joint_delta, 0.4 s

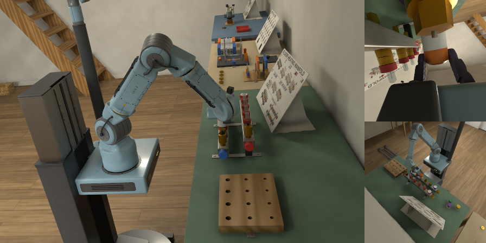R joints 27 36 30 116 40 57 30, 510 131 960, 0 83 -56, -100 0 0, 40. Torso joints 488. Base. Camera 536 -1172 1591, -15 89 -44, 99 11 -11

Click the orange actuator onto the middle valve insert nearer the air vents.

R496503498495495503507490 B500500500
